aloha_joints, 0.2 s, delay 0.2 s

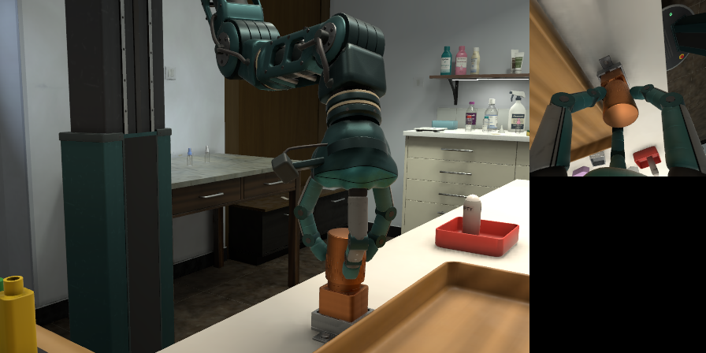R joints 38 31 63 -15 -68 -150, 458 -319 92, -7 16 -99, -40 90 17, 40, tips 0 -28 152, 25 15 151, -24 14 152. Torso joints 838. Base. Camera 610 -915 274, -39 91 -15, 92 40 1
[0.670, 0.538, 1.106, -0.256, -1.182, -2.620, 0.27, 0.000, -0.028, 0.152, 0.025, 0.015, 0.151, -0.024, 0.014, 0.152, 0.838, 0.000, 0.000, 0.000]

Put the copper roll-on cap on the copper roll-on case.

[0.649, 0.595, 0.990, -0.464, -1.352, -2.014, 0.17, 0.000, -0.011, 0.146, 0.004, 0.002, 0.142, -0.003, 0.001, 0.142, 0.838, 0.000, 0.000, 0.000]
